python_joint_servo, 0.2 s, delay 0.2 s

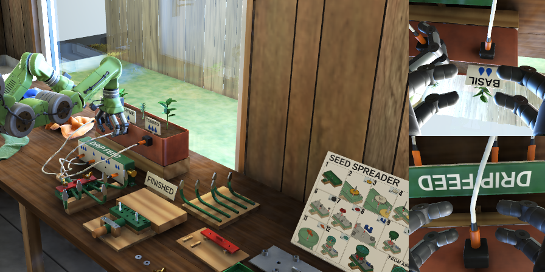R joints -18 40 32 35 128 138 56, 630 -19 959, -3 0 -100, 1 100 0, 47, tips 18 -33 131, 18 29 130, -18 29 130, -18 -31 130. L joints -9 -11 51 95 144 110 64, 600 115 1055, 71 -11 -70, 5 99 -11, 41, tips 18 29 131, 18 -29 131, -18 -29 130, -18 29 131. Torso joints 722. Base. Camera -473 -1661 1798, 64 66 -40, 73 -69 2
right.servo_j([-0.308, 0.697, 0.556, 0.604, 2.239, 2.407, 0.974])
right.gripper.move(0.047)
right.move_thumb(0.018, -0.033, 0.131)
right.move_index(0.018, 0.029, 0.130)
right.move_middle(-0.018, 0.029, 0.130)
right.move_ring(-0.018, -0.031, 0.130)
left.servo_j([-0.165, -0.185, 0.891, 1.667, 2.520, 1.915, 1.109])
left.gripper.move(0.041)
left.move_thumb(0.018, 0.029, 0.131)
left.move_index(0.018, -0.029, 0.131)
left.move_middle(-0.018, -0.029, 0.130)
left.move_ring(-0.018, 0.029, 0.131)
torso.move(0.722)
base.move(0.000, 0.000, 0.000)

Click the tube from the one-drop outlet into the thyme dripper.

right.servo_j([-0.307, 0.698, 0.553, 0.604, 2.241, 2.405, 0.975])
right.gripper.move(0.041)
right.move_thumb(0.018, -0.029, 0.130)
right.move_ring(-0.018, -0.029, 0.130)
left.servo_j([-0.164, -0.183, 0.889, 1.664, 2.520, 1.914, 1.109])
left.move_thumb(0.018, 0.028, 0.131)
left.move_middle(-0.018, -0.028, 0.130)
base.move(0.000, 0.000, -0.001)
